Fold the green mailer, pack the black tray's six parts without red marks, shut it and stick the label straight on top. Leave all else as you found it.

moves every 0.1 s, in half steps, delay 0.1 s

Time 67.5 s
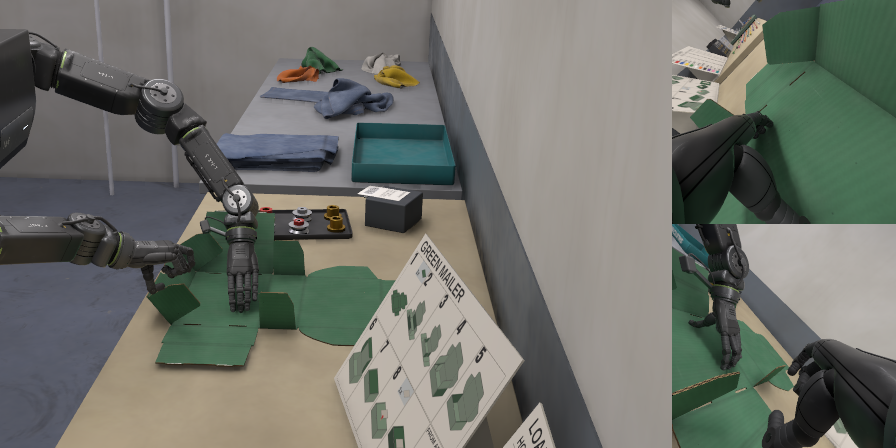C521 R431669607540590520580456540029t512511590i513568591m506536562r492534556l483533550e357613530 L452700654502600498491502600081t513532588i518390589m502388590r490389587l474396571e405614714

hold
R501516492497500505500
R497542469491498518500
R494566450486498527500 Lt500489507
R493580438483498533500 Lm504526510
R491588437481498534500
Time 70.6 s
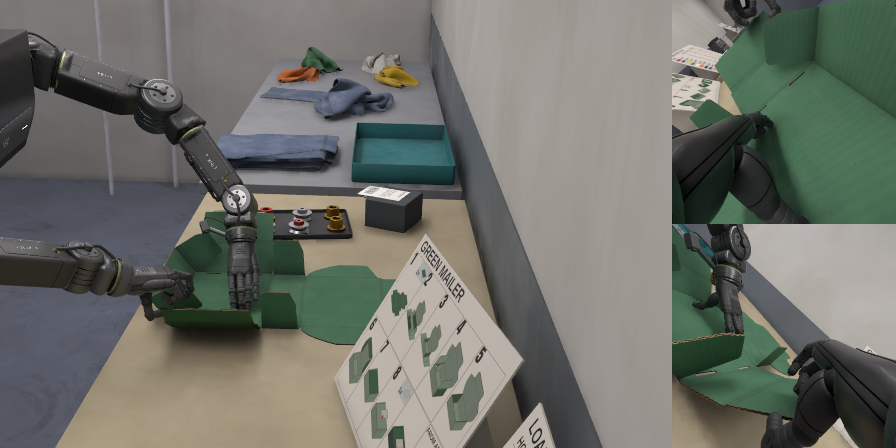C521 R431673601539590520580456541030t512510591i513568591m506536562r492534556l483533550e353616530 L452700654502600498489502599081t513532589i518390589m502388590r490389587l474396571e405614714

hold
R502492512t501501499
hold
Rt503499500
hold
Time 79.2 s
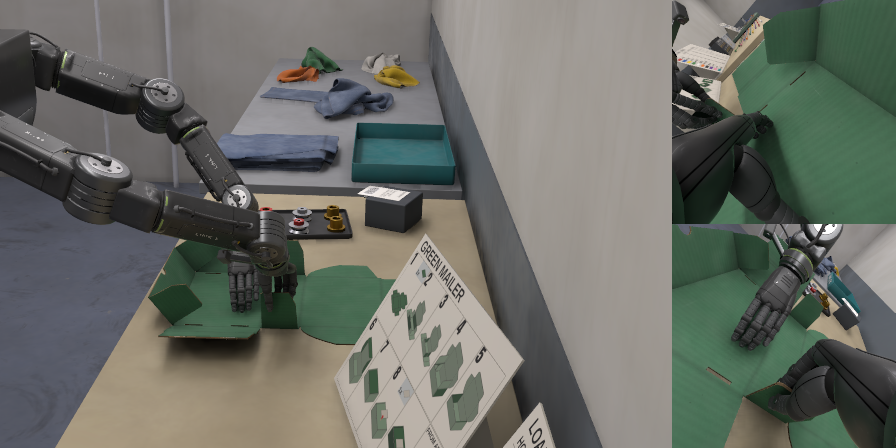C521 R472686620500600500510500599000t513531605i517541605m503543604r489544603l476543592e406615580 L452700654502600498489502599081t513532588i518390589m503389590r490389587l474396571e405613715

R494498502t503524489r501496498
R484496503500502500500i500490495l501498499
R466494503t503523490l501497499
R449496501
R439502502e475490430
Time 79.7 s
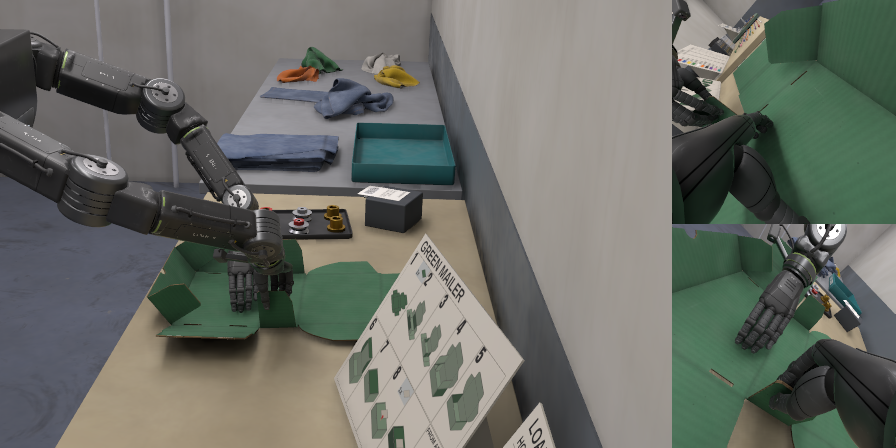C521 R468685621501600500510500599000t511532605i518542605m503543604r489544602l476543592e404615573 L452700654502600498490502599081t513532588i518390589m507389590r490389587l474396571e405613715

R437510503
R441520505r501498499 Li499500500m500526510
R446532504t508523490 Lm498526510
R450542503
R456552500t511523490l500498499 Lm497525510
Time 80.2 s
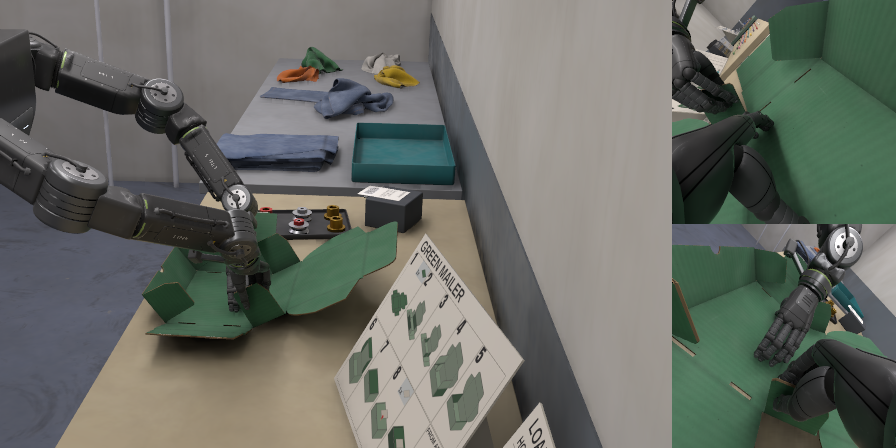C521 R458687621502600500510500599000t508532604i518542605m503543604r490544602l477543592e400614563 L451700654502600498491502600081t512532588i519390589m509389590r490389587l474396571e405614715

R466556500
R477556498 Lm497525510
R487546498r500498499l498498500 Lm499525510
Lm498525510
L498530504
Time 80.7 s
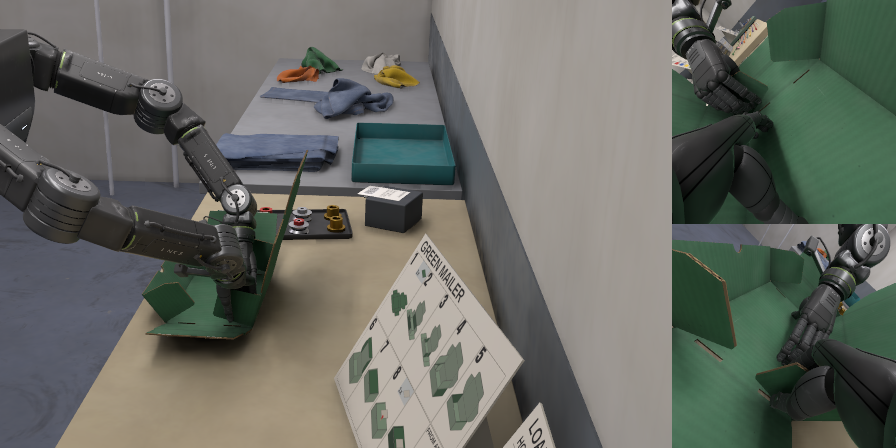C521 R452694622501600500510500600000t513533604i518543605m503544604r490544602l476544592e398618562 L451700654502600498491502600081t512531588i518390589m507389590r490389587l474396571e405614715

Rt506521490i499488494l500497499
Lt500487509m497525510
hold
hold
Lm496525510
R497512497i494488494r500499500
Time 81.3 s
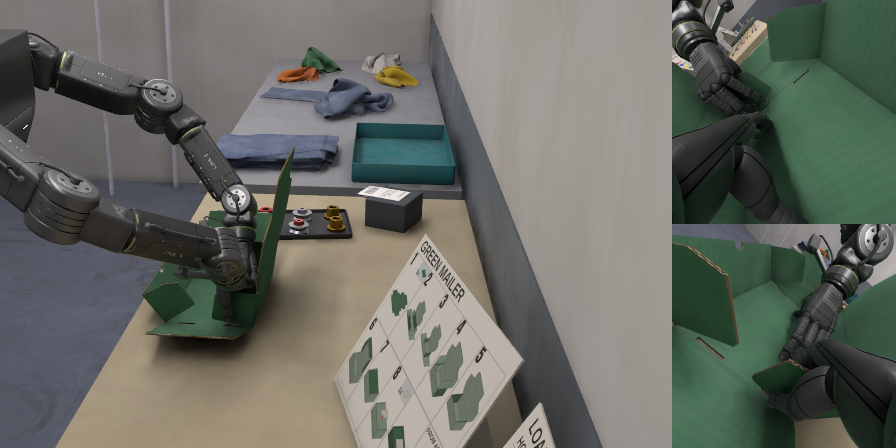C521 R453694622502600500510500600000t514532604i523541605m503543604r490544602l477543592e398618562 L451700654502600498492502600081t512531588i518390589m507389590r490389587l474396571e405614715

R493512498500504503500 Lm495525510
R489512496500508503500l500497499
R487512498501510502500t506521491i501489495r500497499l502496499 Lt500487510m495525510
R485512497501510502500 Lm494525510
R482512497500510503500
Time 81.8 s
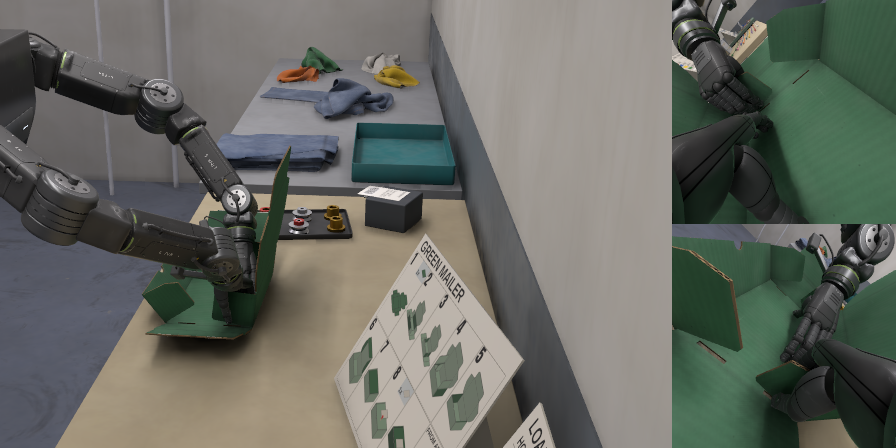C521 R451694622502600500514499599000t510533604i514543605m503544604r489545603l474544593e397617560 L451700654501600498493502600081t513532588i518390589m507389590r490389587l474396571e405614715

R482510497
Rt510521491m501495497l505495498
hold
Lm492524510
Lt499486509
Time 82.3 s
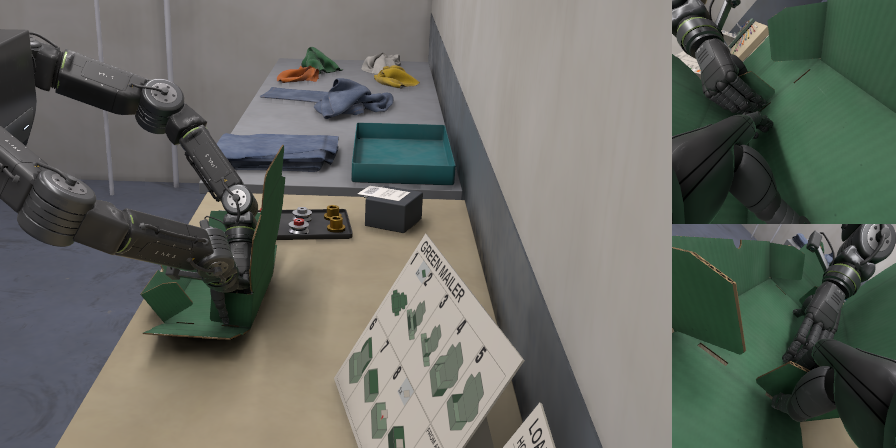C521 R450695622502600500516500599000t510533604i514543605m504544604r489545603l475545593e396617559 L451700654501600498493502600081t513532588i518390589m507389590r490389587l474396571e405614715

hold
L498522504t499490508i500503503m493515509r500503503l501503503
Rt511520491l505494497 L495486504505500503500i500508507m495512509r500509507l502507508
L490444506505502503500t500487510i500512509m496513510r500512509l502511510
R492506496501502502500 L482404513504504502500t500489509i500514510m497514510r500512509l501511509
R495504497i502487495r501499500l501499499 L469378519t500494505i500513509m500512508r500511508l500510508
Rt506520491l499500500 L455370530t500497502i500513507m500512506r500512506l500510506
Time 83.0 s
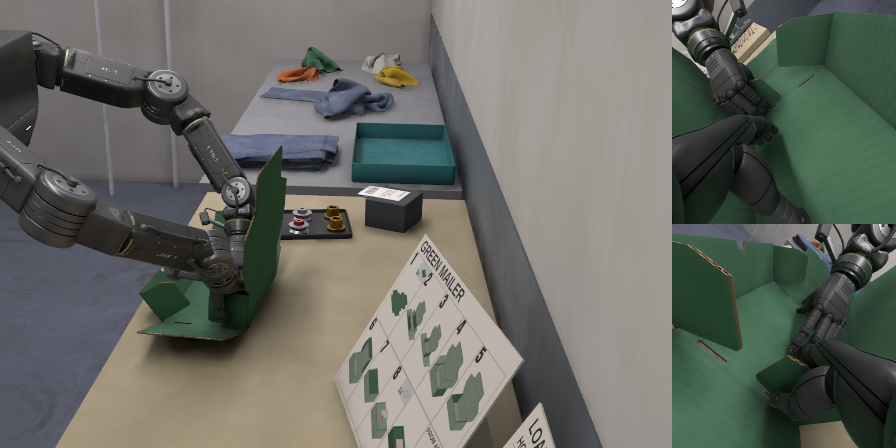C521 R450695621501600500516500599000t514533604i514544605m504544604r489543602l478541591e395617558 L450692655501600500495500600081t512520598i518403600m503402601r490402598l477408583e407601721

L448378541501502502500t500496502i500515504m500513504r500514503l500509505
L445406568500504503500t500494503i500514502m500513501r500513501
Rt505519492i502486493l499499500 L443438590500506503500t500492504i500510500m500512500r500511500
L442468611500506503500t500492503i500511500m500512500r500512500l500501501
Ri500487494r500497499l498499500 L442486617500506503500t500489502i500512500m500512500r500512500l500505502
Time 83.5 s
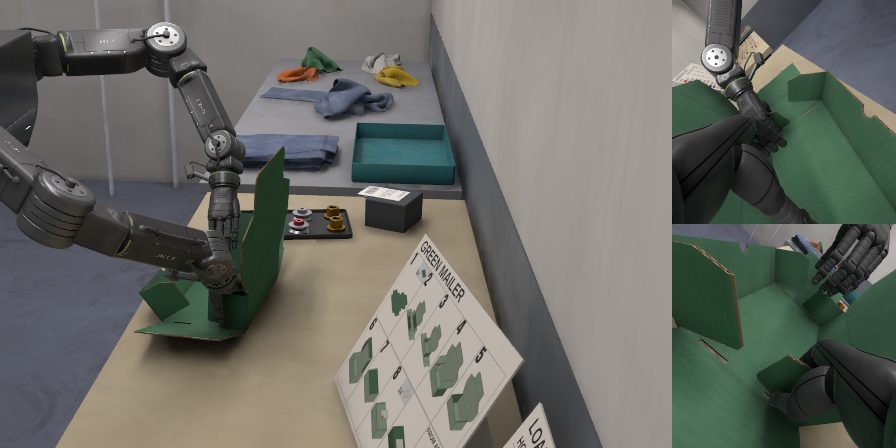C521 R449695621501600501516499599000t515533604i519543605m504543603r490543602l478541591e395617558 L440672668501600500497500600077t512512603i518423605m503422605r490421602l476419589e402583739

Rt503521491i496490495m500497499 L447508610500506503500t500489501i500512500m500512500r500512500l500511503
L455526593500506503500t500489501i500505500m500505500r500505500l500508502e451530575
L471548561t500487500i500503500m500505500r500505500l500507501e468548545
Rt503519492i499486494r501497499l497500500 L483562533t500487500m500503500l500505500e487556516
L492552512t500489500m500503500l500505500e498544501
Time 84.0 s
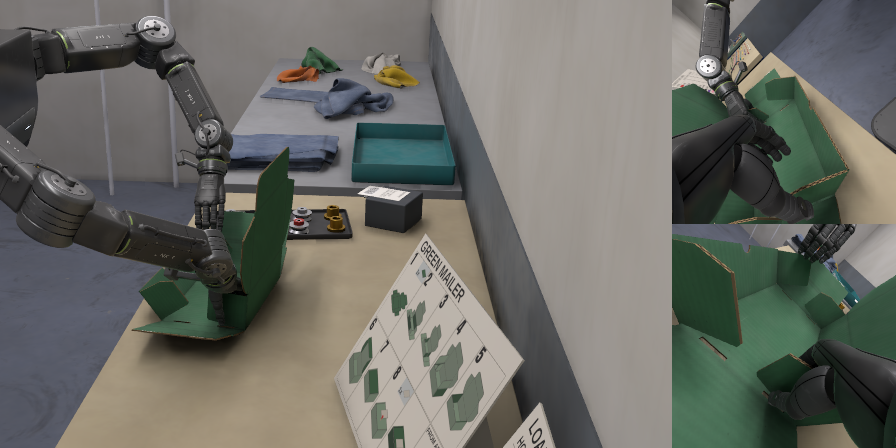C521 R449695622501600500517499599000t515534604i516544605m504543604r490542602l477540591e395617558 L431676686500600500500500600046t512494605i518436605m503434605r490435602l476430592e393588752

Re505500506 L497530503t500494500i500505500m500503500l500504500
Rt501521491i494490496m500498499r500498499l495500500 L497512500502500499500t501483497i499511498m500506499
Lt500498500i500499500m500500499
Li500496500m500498500
Rt501519492i499486493m500497498r501496498l496499500
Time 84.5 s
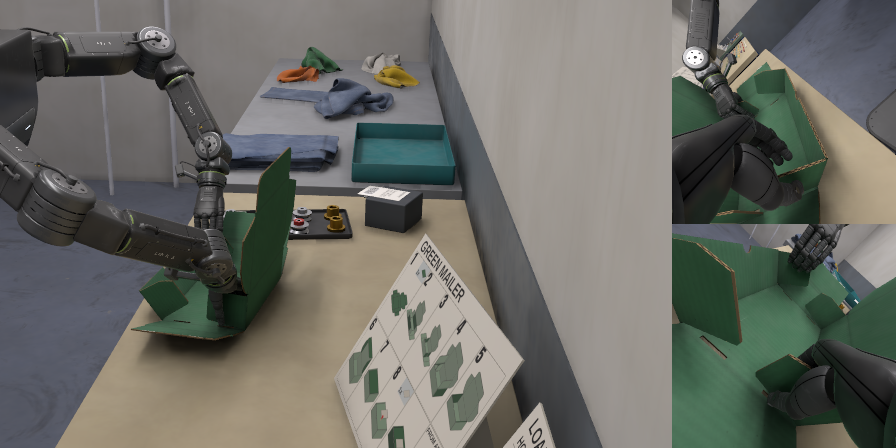C521 R449695621501600500517499599000t515534604i516544606m504543604r490541602l478541591e396616558 L431681687500600500501500600028t513480604i518441605m503439604r490436602l476435592e394591752

hold
hold
L498500501
hold
hold
hold
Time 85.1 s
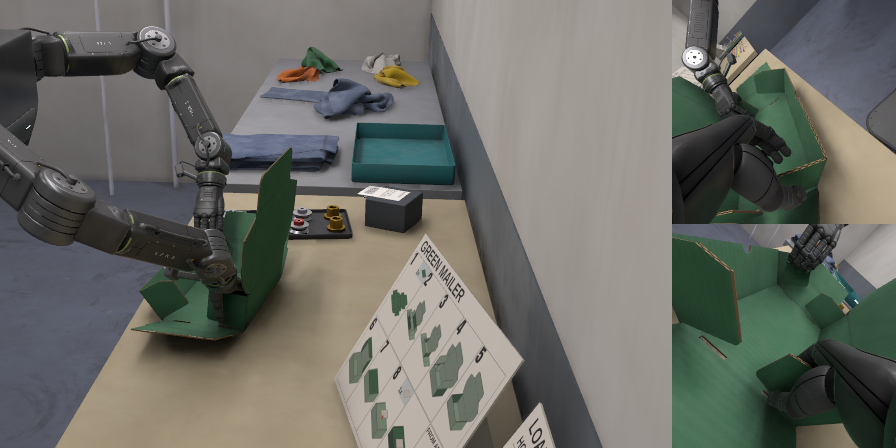C521 R449695621501600500517499599000t516533604i520544605m504543603r490541602l478541591e396616558 L431681687500600500501500600035t512484605i518437605m503437605r490436602l476435592e393591752

L519500505500512500500
Rt499519492m500497499r500497498 L536500506500524500500
L535500504500522500500
L523498502
hold
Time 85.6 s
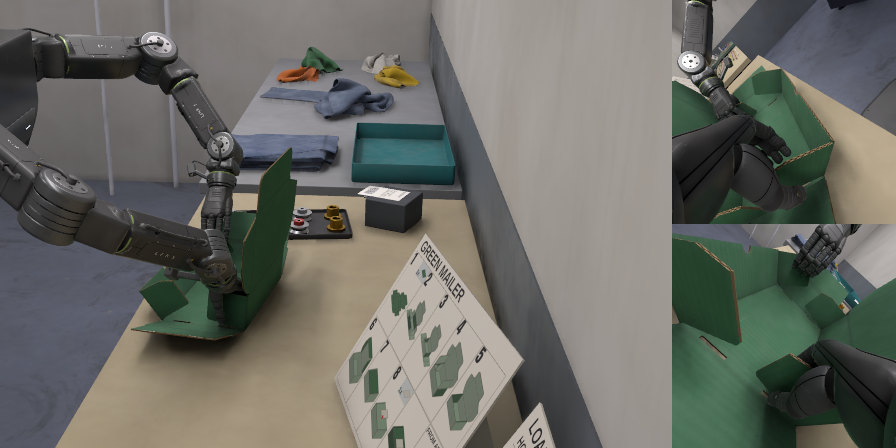C521 R449695621501600500517499599000t515533604i520544605m503543604r490541601l478541591e396616558 L436681688500600500511500599035t512485605i518437605m503437605r490436602l476435592e395594750

hold
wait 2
Lt500495500i500504500m500505500r500505500l501505500
hold
Lt500495500i500504500m500505500r500505500l500505500
Rt498519492m500498499r501496498 Lt500496500i500504500m500505500r500505500l500504500
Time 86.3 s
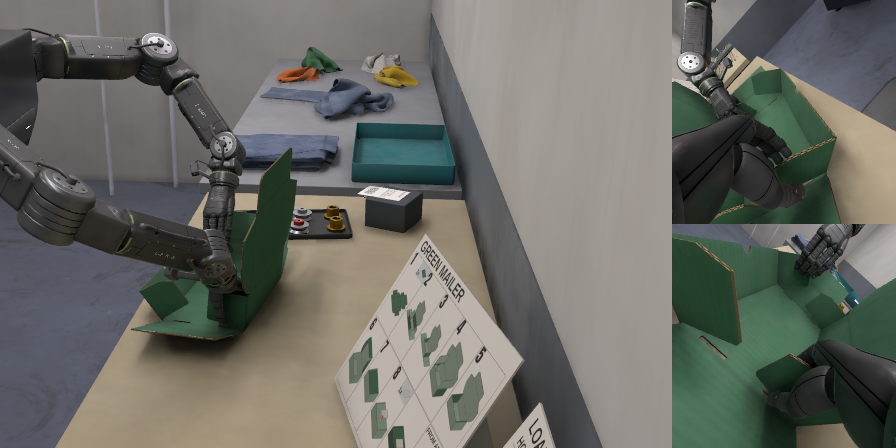C521 R449695621501600500517499599000t515533604i520543605m503543604r490541601l478541591e396616558 L436681688500600500512500599027t512480605i518441605m503441605r490440602l477439592e395594749

Lt500496500i500504500m500505500r500505500l500505500
Lt500496500i500504500m500505500r500505500l500505500
Lt500496500i500504500m500505500r500505500l500505500
Lt500496500i500504500m500505500r500505500l500505500
Lt500495500i500505500m500505500r500505500l500505500
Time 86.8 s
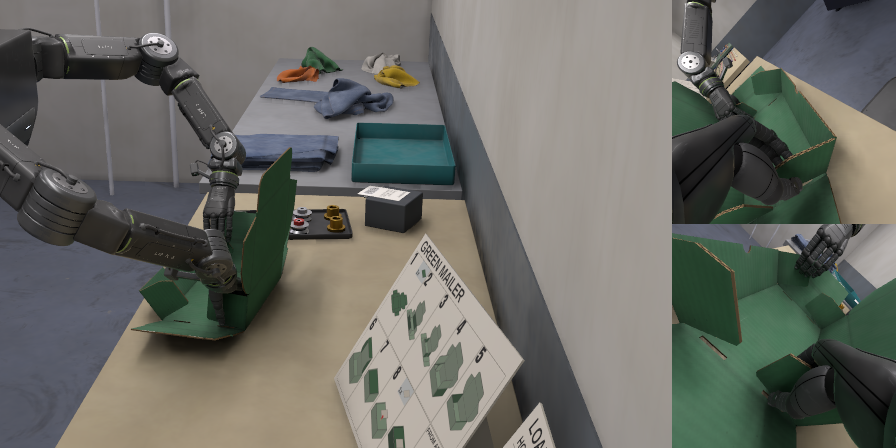C521 R449695621501600500517499599000t515533604i520543605m503543604r490541601l478541591e396616558 L436681688500600500512500599015t513475605i518446605m503448605r490448602l477446592e395594749

Lt500495500i500505500m500505500r500505500l500506500
Lt500495500i500505500m500505500r500505500l500506500
Rt497518492i496485493 Lt500495500i500505500m500505500r500505500l500506500
Lt500495500i500505500m500505500r500505500
Lt500499500i500505500m500501500
